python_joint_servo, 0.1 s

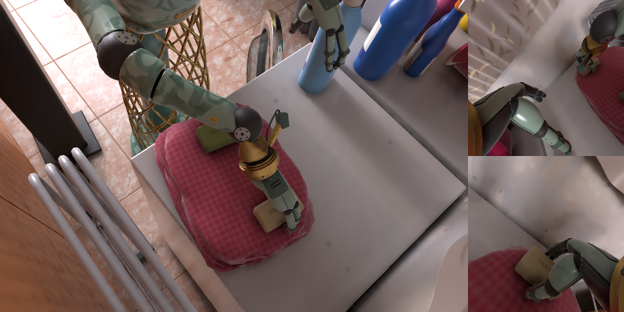R joints 101 17 64 53 -98 -45 55, 603 -134 138, 9 8 -99, 99 -13 8, 63, tips 13 1 105, 18 76 105, 4 78 105. L joints 153 10 47 91 -59 -56 61, 442 48 304, 0 0 -100, -100 0 0, 81, tips 13 10 103, 18 -89 104, 3 -89 105. Torso joints 720. Camera 667 -370 804, -27 32 -91, 63 77 8
right.servo_j([1.760, 0.305, 1.112, 0.922, -1.710, -0.789, 0.959])
right.gripper.move(0.063)
right.move_thumb(0.013, 0.001, 0.105)
right.move_index(0.018, 0.076, 0.105)
right.move_middle(0.004, 0.078, 0.105)
left.servo_j([2.674, 0.175, 0.819, 1.581, -1.031, -0.973, 1.059])
left.gripper.move(0.081)
left.move_thumb(0.013, 0.010, 0.103)
left.move_index(0.018, -0.089, 0.104)
left.move_middle(0.003, -0.089, 0.105)
torso.move(0.720)

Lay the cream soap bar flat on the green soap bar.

right.gripper.move(0.056)
right.move_thumb(0.013, 0.005, 0.105)
right.move_index(0.018, 0.070, 0.105)
right.move_middle(0.004, 0.073, 0.105)
